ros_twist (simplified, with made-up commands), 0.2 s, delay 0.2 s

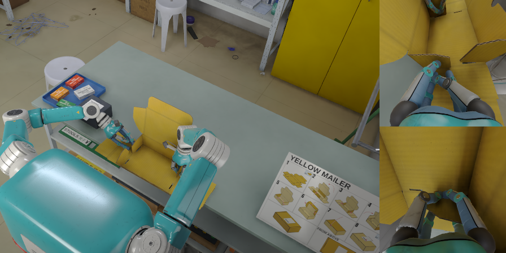R 472 -85 825, -14 -1 -99, 72 -69 -10, 1, tips 0 -6 122, 7 0 123, 0 8 122, -7 0 122. L 458 170 840, 11 -82 -56, -81 -40 43, 0, tips 0 -19 113, 14 0 129, 0 -23 131, -18 0 130. Base. Camera -315 -502 2072, 61 31 -73, 53 -84 9

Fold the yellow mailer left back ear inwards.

right_twist: {linear: {x: 0.000, y: 0.000, z: 0.000}, angular: {x: 0.00, y: 0.00, z: 0.00}}
right_gripper: {position: 0.000}
right_thumb: {thumb_x: 0.000, thumb_y: 0.000, thumb_z: 0.000}
right_index: {index_x: 0.000, index_y: 0.000, index_z: 0.000}
right_middle: {middle_x: 0.000, middle_y: 0.000, middle_z: 0.000}
right_ring: {ring_x: 0.000, ring_y: 0.000, ring_z: 0.000}
left_twist: {linear: {x: 0.036, y: -0.111, z: -0.004}, angular: {x: 0.13, y: 0.04, z: 0.21}}
left_gripper: {position: 0.000}
left_thumb: {thumb_x: 0.000, thumb_y: 0.000, thumb_z: 0.000}
left_index: {index_x: 0.023, index_y: 0.000, index_z: 0.004}
left_middle: {middle_x: 0.000, middle_y: 0.000, middle_z: 0.000}
left_ring: {ring_x: 0.000, ring_y: 0.000, ring_z: 0.000}
cmd_vel: {linear: {x: 0.000, y: 0.000}, angular: {z: 0.00}}
